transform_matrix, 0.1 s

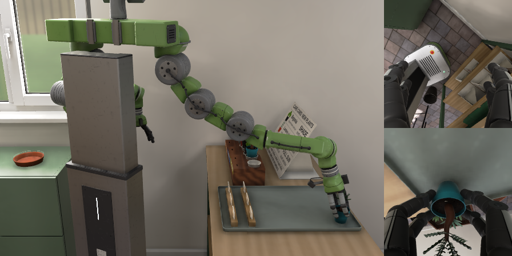R 191 -836 49, 3 -34 -94, 100 9 0, 39, tips 19 -27 147, 18 28 147, -18 29 147, -18 -28 147. L 340 149 117, 0 0 -100, 87 -49 0, 126, tips 18 74 147, 18 -74 147, -18 -74 147, -18 74 147. Base. Camera -1218 -906 797, 86 41 -31, 43 -90 -1
right matrix: -0.087 0.996 0.029 0.191 0.935 0.092 -0.343 -0.836 -0.344 -0.002 -0.939 0.049; gripper: 0.039; thumb: 0.019 -0.027 0.147; index: 0.018 0.028 0.147; middle: -0.018 0.029 0.147; ring: -0.018 -0.028 0.147
left matrix: 0.489 0.872 0.001 0.340 0.872 -0.489 -0.001 0.149 0.000 0.001 -1.000 0.117; gripper: 0.126; thumb: 0.018 0.074 0.147; index: 0.018 -0.074 0.147; middle: -0.018 -0.074 0.147; ring: -0.018 0.074 0.147
base: 0.000 0.000 0.000

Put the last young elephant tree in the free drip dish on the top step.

right matrix: -0.087 0.996 0.030 0.191 0.935 0.092 -0.342 -0.836 -0.344 -0.002 -0.939 0.050; gripper: 0.023; thumb: 0.019 -0.024 0.146; index: 0.018 0.024 0.146; middle: -0.018 0.025 0.146; ring: -0.018 -0.025 0.146
left matrix: 0.489 0.872 0.000 0.340 0.872 -0.489 -0.001 0.149 -0.001 0.001 -1.000 0.117
